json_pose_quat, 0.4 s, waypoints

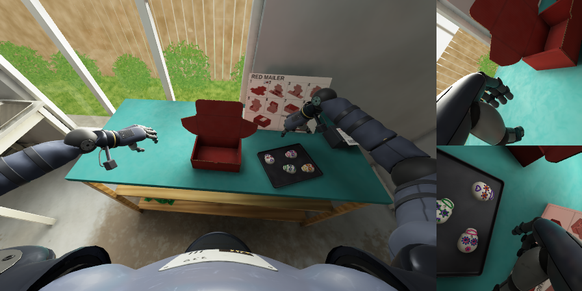R 594 -372 923, 13 -49 -86, 21 86 -46, 72, tips 15 -12 123, 15 106 124, 6 44 74, -10 40 66, -21 39 60. L 502 298 955, 31 -3 -95, -61 76 -22, 47, tips 15 -16 125, 21 -78 125, 4 -78 126, -13 -78 121, -27 -80 109. Base. Head 0 53. Camera 125 0 1448, 60 0 -80, 0 -100 0
{"right": {"position": [0.594, -0.372, 0.923], "rotation": [0.091, 0.087, 0.960, -0.248], "gripper": 0.072, "thumb": [0.015, -0.012, 0.123], "index": [0.015, 0.106, 0.124], "middle": [0.006, 0.044, 0.074], "ring": [-0.010, 0.040, 0.066], "little": [-0.021, 0.039, 0.060]}, "left": {"position": [0.502, 0.298, 0.955], "rotation": [0.142, -0.338, 0.928, -0.069], "gripper": 0.047, "thumb": [0.015, -0.016, 0.125], "index": [0.021, -0.078, 0.125], "middle": [0.004, -0.078, 0.126], "ring": [-0.013, -0.078, 0.121], "little": [-0.027, -0.080, 0.109]}, "base": [0.000, 0.000, 0.000], "head": [0.000, 0.921]}

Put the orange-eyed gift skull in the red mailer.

{"right": {"position": [0.587, -0.323, 0.913], "rotation": [0.023, -0.120, 0.982, -0.142], "gripper": 0.071, "index": [0.016, 0.105, 0.124], "middle": [0.006, 0.043, 0.075], "little": [-0.021, 0.038, 0.060]}, "left": {"thumb": [0.015, -0.015, 0.125], "ring": [-0.013, -0.078, 0.122]}}
